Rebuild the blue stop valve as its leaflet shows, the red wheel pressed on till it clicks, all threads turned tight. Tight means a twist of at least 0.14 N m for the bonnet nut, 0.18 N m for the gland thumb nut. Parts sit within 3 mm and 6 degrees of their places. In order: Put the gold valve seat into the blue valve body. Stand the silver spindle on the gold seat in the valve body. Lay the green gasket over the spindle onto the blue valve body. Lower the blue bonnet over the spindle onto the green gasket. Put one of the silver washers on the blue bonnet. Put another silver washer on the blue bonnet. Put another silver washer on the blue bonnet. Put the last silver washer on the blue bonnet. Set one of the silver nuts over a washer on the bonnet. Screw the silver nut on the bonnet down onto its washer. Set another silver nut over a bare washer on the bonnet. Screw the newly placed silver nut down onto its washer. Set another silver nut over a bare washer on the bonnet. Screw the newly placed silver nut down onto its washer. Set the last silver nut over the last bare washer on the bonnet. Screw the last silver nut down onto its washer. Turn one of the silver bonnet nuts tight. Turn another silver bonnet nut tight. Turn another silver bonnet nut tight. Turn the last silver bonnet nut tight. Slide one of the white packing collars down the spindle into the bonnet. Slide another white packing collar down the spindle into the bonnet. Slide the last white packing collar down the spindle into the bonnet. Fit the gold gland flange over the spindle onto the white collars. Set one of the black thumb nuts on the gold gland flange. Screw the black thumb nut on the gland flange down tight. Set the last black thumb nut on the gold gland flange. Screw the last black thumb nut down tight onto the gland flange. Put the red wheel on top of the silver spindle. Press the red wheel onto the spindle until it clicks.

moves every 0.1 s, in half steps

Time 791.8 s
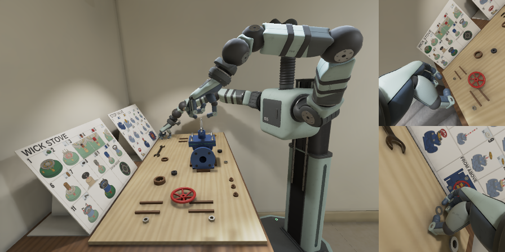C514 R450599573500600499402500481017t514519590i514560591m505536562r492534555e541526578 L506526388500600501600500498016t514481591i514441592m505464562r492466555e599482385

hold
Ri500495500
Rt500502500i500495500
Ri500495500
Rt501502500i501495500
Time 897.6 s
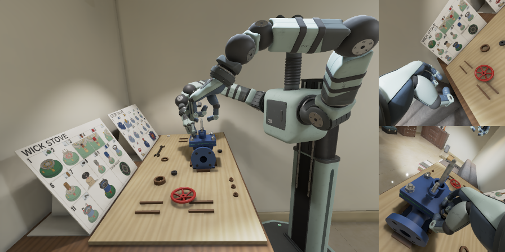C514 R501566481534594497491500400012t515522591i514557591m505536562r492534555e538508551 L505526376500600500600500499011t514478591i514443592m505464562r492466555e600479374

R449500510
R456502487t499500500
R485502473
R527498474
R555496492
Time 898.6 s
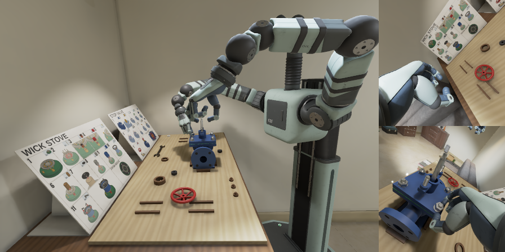C514 R496566480534594497491500400013t515522591i514558592m505536562r492534555e536507547 L505526375500600500600500499011t514478591i514443592m505464562r492466555e600479374

R483502472
R527498476
R557496492e509506532
R552496514e511508537
R523498529t504502499
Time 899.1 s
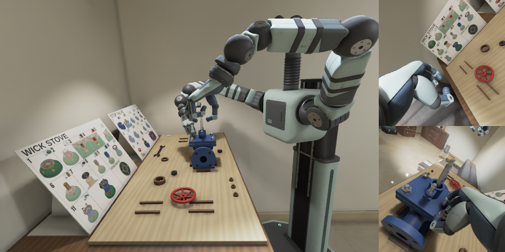C514 R502566479534594497491500400012t514522591i514557591m505536562r492534555e537508550 L505526376500600500600500499011t514478591i514443592m505464562r492466555e600479374

R479500526
R449502510
R456502487
R484502470
R527498474t499500500
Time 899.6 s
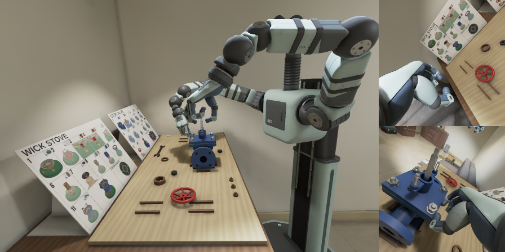C514 R495567477534594497491500400012t514522590i514557591m505536562r492534555e535508543 L504526375500600500600500499011t514478591i514443592m505464562r492466555e600479374

R557496492
R552498516
R526498527t506501500
R481500525
R449502510t501500500
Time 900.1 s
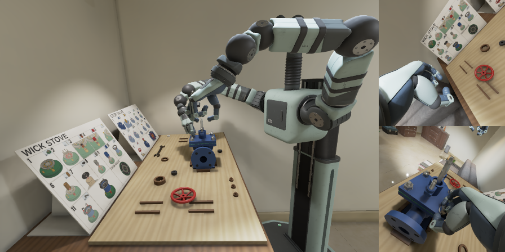C514 R499566481534594497492500400013t515522591i515559592m505536562r492534555e537508550 L506526375500600500600500499011t514478591i514443592m505464562r492466555e600479374

R454504486
R483504472
R529498477
R557496492
R552496514e511506537
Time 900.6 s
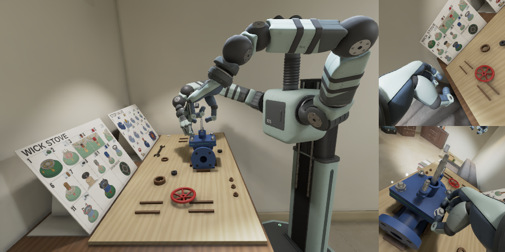C514 R500566478534594497491500400013t513521591i514557591m505536562r492534555e536508547 L504526376500600500600500499011t514478591i514443592m505464562r492466555e600479374

R524496527e507506524
R480502524e495504491
R449502510
R456502487
R485502473
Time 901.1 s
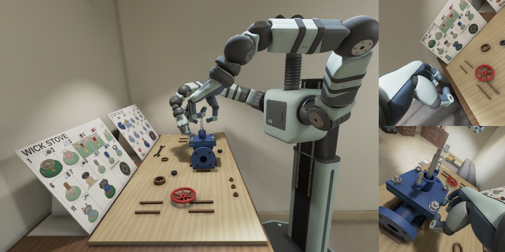C514 R494567479534594497491500400012t515522590i514557591m505536562r492534555e535509545 L504526375500600500600500499011t514478591i514443592m505464562r492466555e600479374

R529498477
R557496492
R551498514
R522498526
R481502527
